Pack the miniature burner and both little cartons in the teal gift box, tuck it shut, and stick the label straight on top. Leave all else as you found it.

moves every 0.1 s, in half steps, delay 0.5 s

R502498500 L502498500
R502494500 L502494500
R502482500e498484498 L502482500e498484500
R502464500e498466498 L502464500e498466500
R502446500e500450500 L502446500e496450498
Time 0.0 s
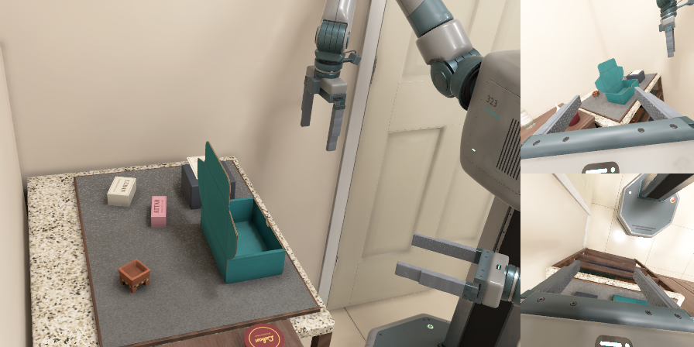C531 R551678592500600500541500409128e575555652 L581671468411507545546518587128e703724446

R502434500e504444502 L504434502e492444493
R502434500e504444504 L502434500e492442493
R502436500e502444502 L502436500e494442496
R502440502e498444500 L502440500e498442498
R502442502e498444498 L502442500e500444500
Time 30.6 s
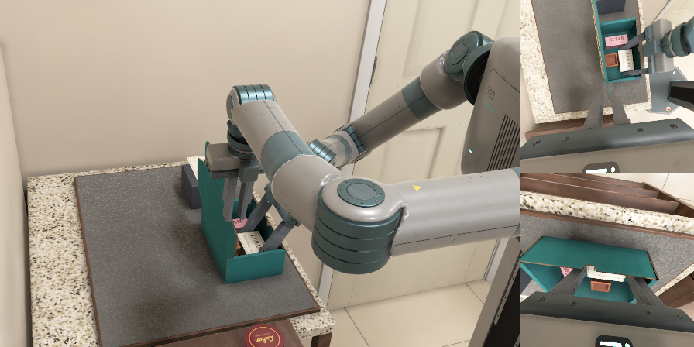C531 R510716520451585483532500405091e578686604 L500673490494598517594500533018e538608401

R477418597527432486500
R473422598525428486500
R469422596521428485460
R463424596519426485460
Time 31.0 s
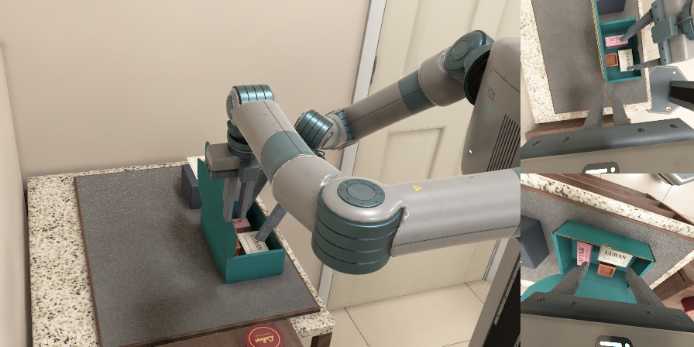C531 R509701526456588483547507412091e569678607 L499673490494598517594500533018e538608401

R457426593517426487460
R448426586515426487460
R437430574513426487466e458420501
R423442543509426487500e437418477
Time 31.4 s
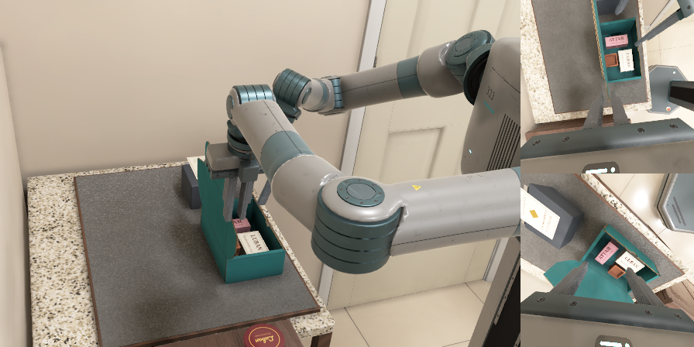C531 R504689541470594483577513438091e563659620 L500672490494598517594500533018e538608401

R415460510507428488500e423420454
R422480476505436490500e419440434
R435494457505446492500
R453504453502456494500e441478432
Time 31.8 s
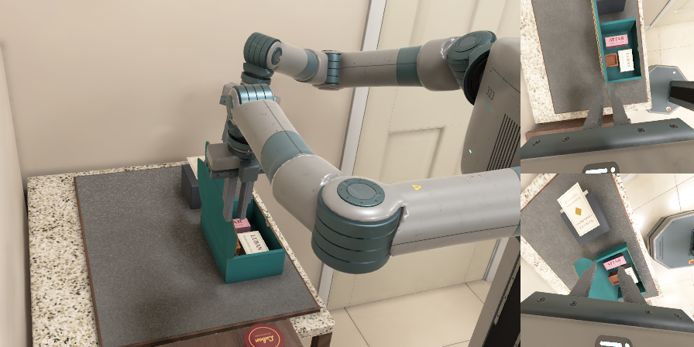C531 R497677556485597482596510476036e559644628 L500672490494598517594500533018e538608401

R469506460500468496500e456476449
R484504475500480500500e472478470
hold
hold
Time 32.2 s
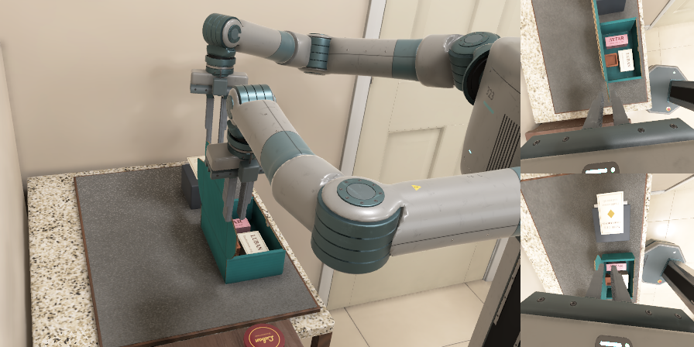C531 R484671558500598482599503515017e549632622 L499673490494598517594500534018e538608401

hold
hold
R502524496500500500500 L502526498498494500500
R502550496 L504550500496486500500
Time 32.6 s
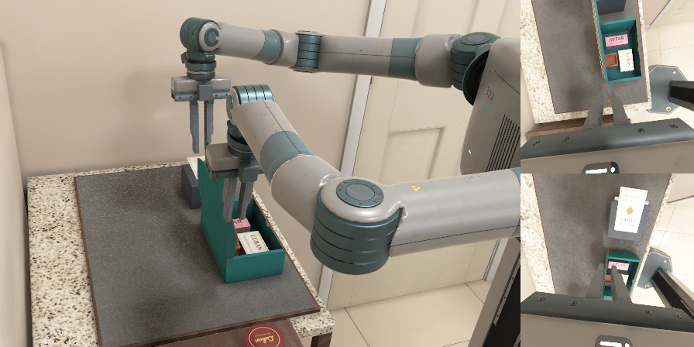C531 R478672553506598483595500531017e541628614 L499673490494598517594500533018e538608401

R502566496 L506566500496482498500
R500562498 L506562500496482500500
R502544498 L506544498
R502526496 L506526498498492500500
L504510498
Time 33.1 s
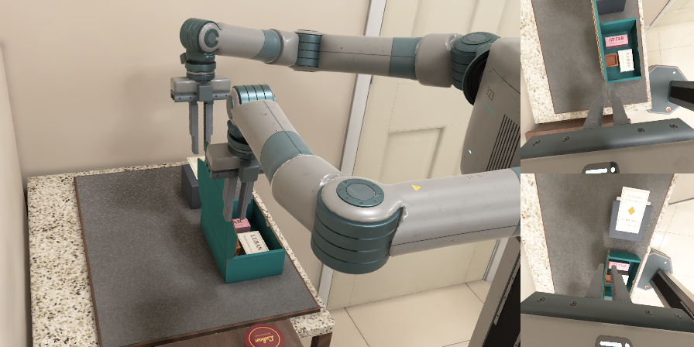C531 R478673552505598483594501533017e540627614 L499673490494598516594500534018e538608401

R502502498500500500483 L502504498500498500483
hold
hold
R502498498
